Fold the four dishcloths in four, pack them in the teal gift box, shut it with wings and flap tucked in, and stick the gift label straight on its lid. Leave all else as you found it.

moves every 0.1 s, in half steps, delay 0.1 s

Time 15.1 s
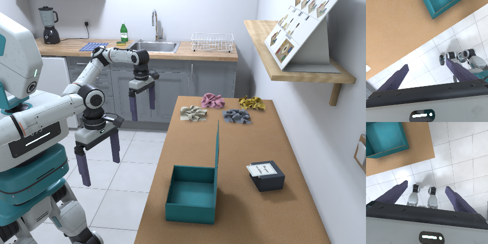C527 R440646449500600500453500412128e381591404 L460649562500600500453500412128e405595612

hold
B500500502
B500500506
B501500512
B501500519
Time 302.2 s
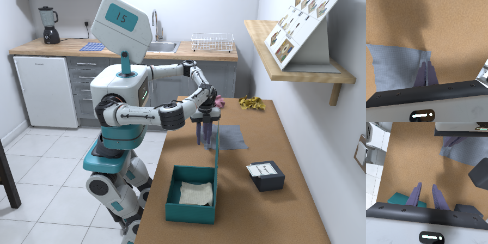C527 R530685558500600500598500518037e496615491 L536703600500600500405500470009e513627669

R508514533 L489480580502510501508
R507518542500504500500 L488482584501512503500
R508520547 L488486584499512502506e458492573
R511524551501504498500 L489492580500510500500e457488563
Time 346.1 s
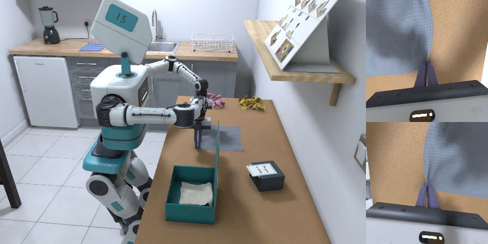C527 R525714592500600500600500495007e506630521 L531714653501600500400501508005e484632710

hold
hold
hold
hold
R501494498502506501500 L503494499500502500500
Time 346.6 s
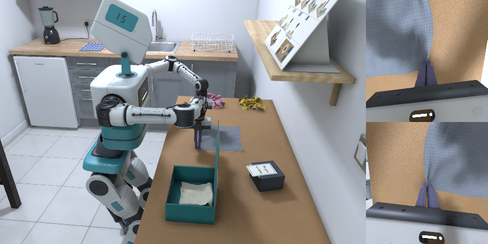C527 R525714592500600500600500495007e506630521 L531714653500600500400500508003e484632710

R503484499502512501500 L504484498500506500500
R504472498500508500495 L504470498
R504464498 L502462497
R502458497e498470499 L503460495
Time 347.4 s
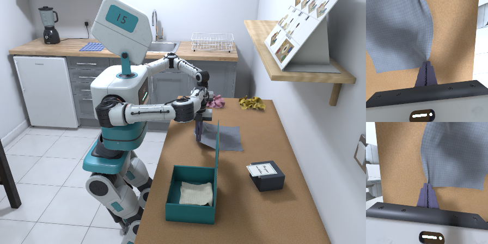C527 R525699591500600500599500490003e506623519 L532699651500600500401500511003e484628709

R483442490 L483442490500498500500
R478438489 L477438488
R475436487 L475436487
R472434485499498502500 L472434485
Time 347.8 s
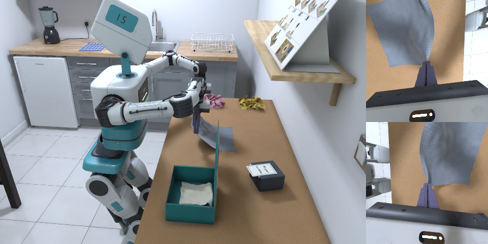C527 R521686589501600500599500490003e504616516 L527686649501600500400501510003e483624710

R471434487 L467436485
R469438486e487462483 L467438485
R467442485e486462484 L467440485
R470446484 L467446485
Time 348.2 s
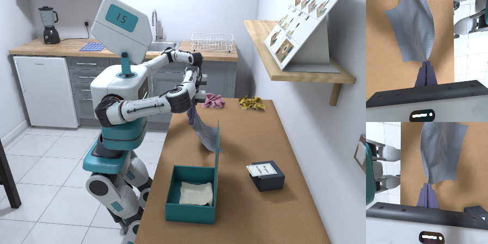C527 R515672585500600500600500491003e502609512 L521672645501600500400501510003e483620709

R470450484 L469452486501498503500
R470454484 L470454484
R468458483 L467458482
R462458481 L462458481500500500500e500472493
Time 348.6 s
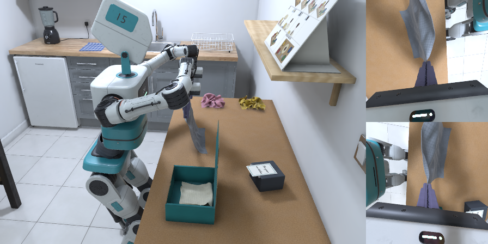C527 R508661582500600500600500491003e499603508 L514661642500600500400500509003e484615708

R460458480 L460458480
R460460478500498500500 L457460478
R460462478 L457464478
R460464478 L459464479
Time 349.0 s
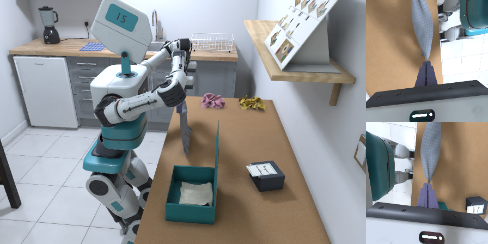C527 R499652577501600500600499492003e496598504 L504652637501600500400501509003e484609706

R461468479 L460466480
R467472482e482480484 L466472484
R470478484 L472478485
R477482488 L477484488499498502500
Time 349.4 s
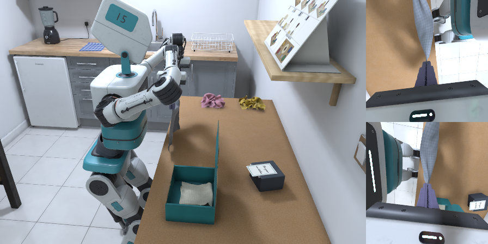C527 R492645573501600500600499491003e492594500 L496645633500600500400500509003e485604703

R484488492 L484488492
L491494495
R498498499
R500500500
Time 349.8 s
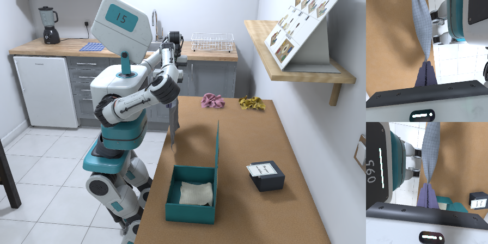C527 R488643571500600500600500491003e490592498 L493643632500600500400500508003e485602702

hold
hold
hold
hold
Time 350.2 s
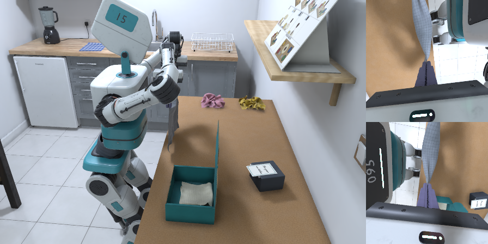C527 R488643571500600500600500492003e490592498 L493643632500600500400500508003e485602702

hold
hold
R503508499 L502508501
R504518500 L504518500
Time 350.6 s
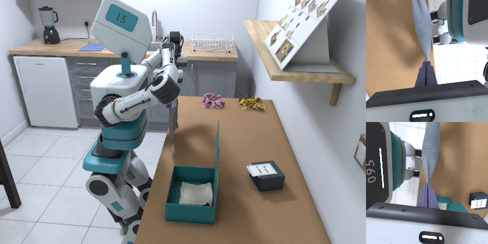C527 R488643571500600500600500492003e490592498 L493643632500600500400500508003e485602702

R507526500 L507526500e498506503
R510530499 L510530499
R513532498 L513530498
R515532498 L517532499
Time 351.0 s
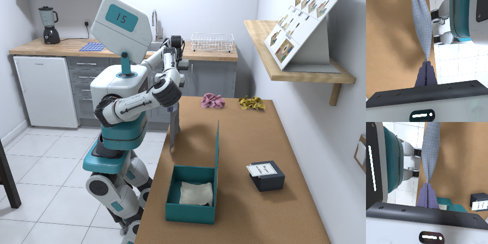C527 R490649571500600500600500492003e491595498 L495649632500600500400500508003e485603703

R520530498 L522530499
R524528499 L524528499
R533528497 L533528497
R540528496 L538530495
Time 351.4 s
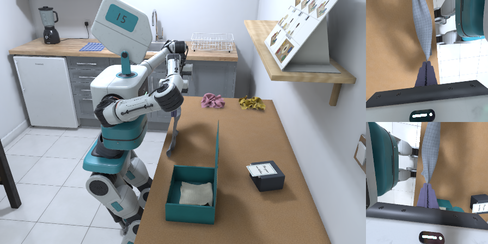C527 R495656571500600500600500492003e493599497 L500656631500600500400500508003e487607703

R543528496 L543530496
R543530496e506516499 L544528497
R544532497e506516499 L544530497
R547532496e507520500 L547532496
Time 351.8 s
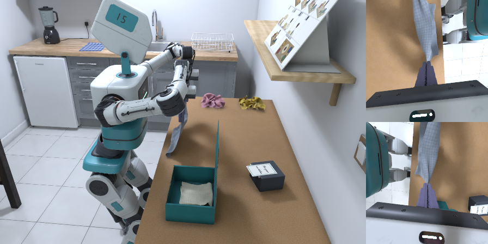C527 R504662570500600500600500492003e495604496 L509662630499600500400499508003e490610701

R551534496e509522501 L550534495
R551536496 L551536496
R551534496 L554534496
R554534496 L554534496e516508486
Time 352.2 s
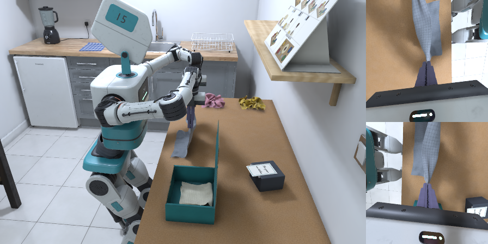C527 R515670569500600500600500492003e497609496 L521670630499600500400499508003e494614699

R553534495 L553534495
R550532495 L550532495
R549532497 L550532495
R551532496 L551530496
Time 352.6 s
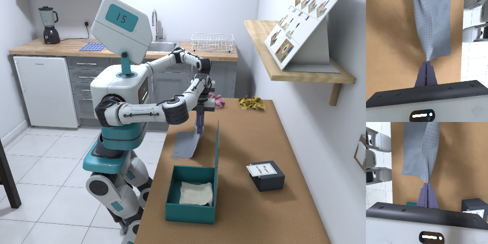C527 R527677568500600500600500492003e499614498 L532677629499600500400499508003e498616696

R553532495 L551532496
R554530496 L553532495
R551530496e509512520 L553530495
R549530497 L549530497
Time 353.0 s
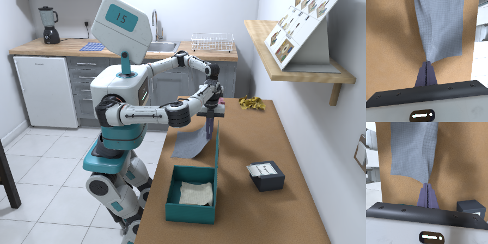C527 R539684567500600500600500492003e501618501 L543684628499600500400499508003e502620691

R544526497 L544526497
R538524495 L538522495e511502481
R531518495 L530516497
R520512498 L520510498
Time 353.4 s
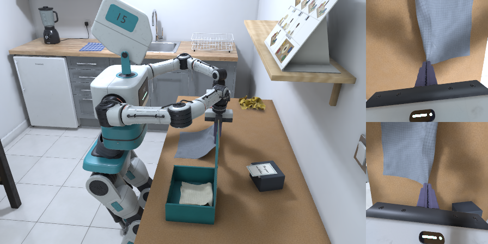C527 R548690566500600500600500492003e503621505 L553690627499600500400499508003e505622686

R509504501 L510506499
hold
L500500500
R500500500
hold
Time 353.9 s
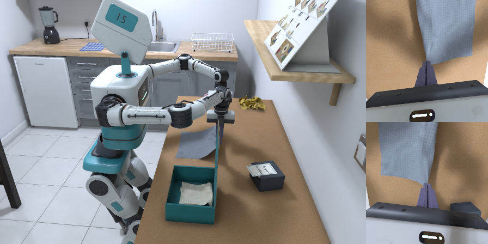C527 R549691566500600500600500492003e504623507 L555691627500600500400500508003e506623684

L497500501
R494498501 L492498502
R487496502 L487496502
R479494504 L482494503
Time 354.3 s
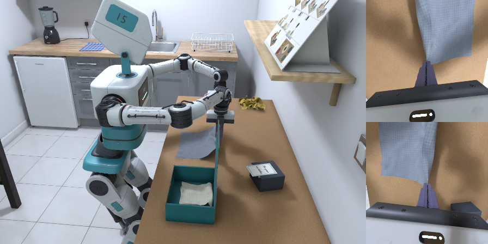C527 R549691567500600500600500491003e504623507 L554691627500600500400500508003e506623685

R476494504 L476494504
R474494505 L474494508
R472496504 L472496507
R472498504 L471498506
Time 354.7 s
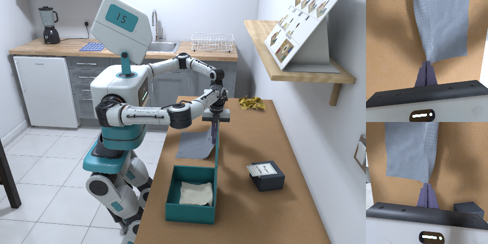C527 R543690567501600500600499492003e503622504 L548690628500600500400500508003e504622688

R472500504e496494491 L472500504
R469500505e496494491 L471500506
R466500505e496494491 L468500506
R466500505 L465500504
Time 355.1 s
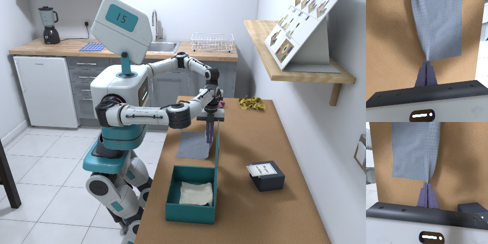C527 R537689568501600500600500491003e502621502 L542690629500600500400500508003e501622692

R465502504 L462502505
R460506504 L461506506
R456510506 L457510504
R455516505 L455518505
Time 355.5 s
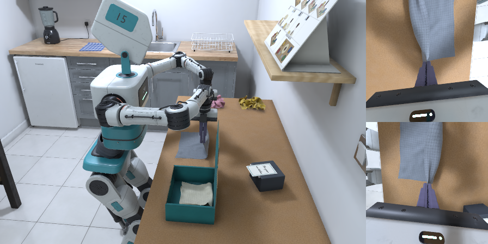C527 R528690569501600500600499492003e501620500 L534690630500600500400500508003e498622696

R453524504 L452522506
R453528504 L453526504
R456528506e498506496 L456528503e487504518
R460528504 L460530504
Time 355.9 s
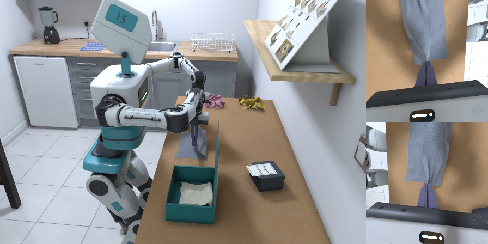C527 R518696570500600500600500491003e501622498 L523695631500600500400500508003e495625700

R463528503 L463530503
R464532501 L465532504
R466534502 L467532503
R470532503 L470532503
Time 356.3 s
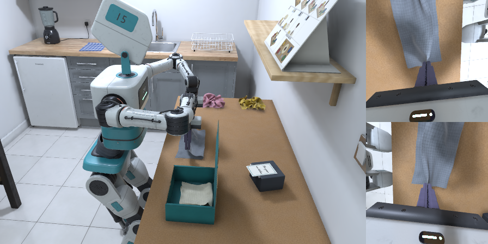C527 R510702571500600500600500492003e501625497 L515702632500600500400500508003e492627703

R475530503 L476532501
R480530502 L480530502
R485528502 L483528501
R487522502 L486522501
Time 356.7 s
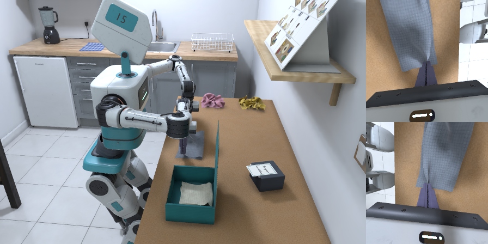C527 R505709572500600500600500491003e501628497 L510709632500600500400500508003e491630704

R490518501 L490516501
hold
hold
hold
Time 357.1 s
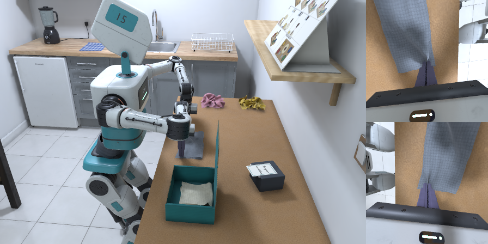C527 R503712572500600500600500491003e501631498 L508712633500600500400500508003e491632705

L502502501
R500502500500500500510 L500502500500500500510
R496502500 L494502501
R488500500500500500522 L488500500500500500522
R486500501 L486500501
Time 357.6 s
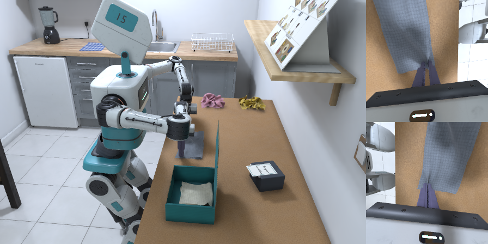C527 R503712572500600500600500491010e501631498 L508712633500600500400500508022e490632705

R487502502 L487500502
R489502503 L489500503
R490500501 L490500501
R493500500 L493500500
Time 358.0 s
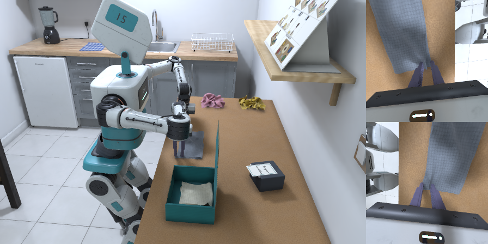C527 R500712572500600500600500491025e501631498 L505712633500600500400500508025e490632705

R494498501 L494498501
R494484501e501484503 L496486500e499498502
R496470500e498484499 L498470499e500482500
R497462501e498476499 L497462501
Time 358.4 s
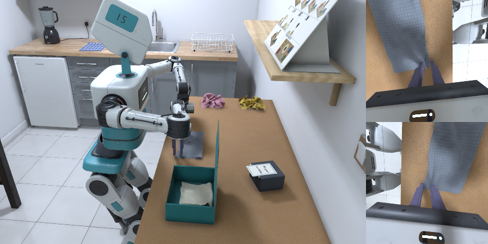C527 R499710572500600500600500491025e501630498 L504710633500600500400500508025e489632706

R500462500500498500507 L496462500500500500506
R511472502500492500500 L495474497500494500500
R521484504499486502514 L494484491500486500513
R529490506499482502500 L491490488500482500500
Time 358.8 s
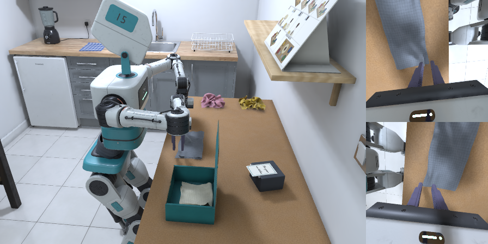C527 R500703572500600500600500496039e501625498 L503703633500600500400500504025e488628706

R534490509500478500506 L489490487500478500520
R537488513500474500500 L487488483500474500500
R540488515500472500507 L486486480500470500507
R542488516501470498500 L489486477500468500500
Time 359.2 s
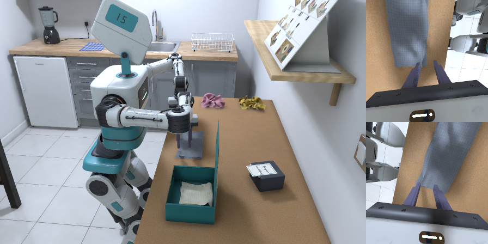C527 R507701575499600500599501513052e502625500 L500701629500600500401500486052e491627704

R541486518501466498507 L490488475500468500507e524486472
R538486519500466500500 L491488473501468503500
R536490522500466500500 L492488471499466502500
R533492523501466498500 L496490472500466500500
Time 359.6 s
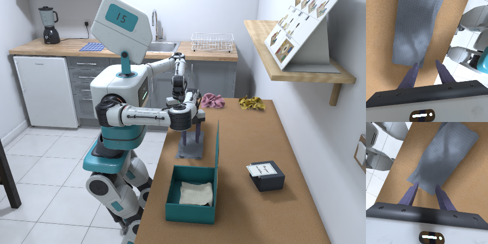C527 R516698579499600500593501538059e503624505 L498698623500600500407500462058e496625699

R531492522501466498500 L495492474500466500500
R527494521501468498500 L497494475500468500500
R522496521500470500500 L499496476500470500500
R521498520500470500500 L499500478500470500500
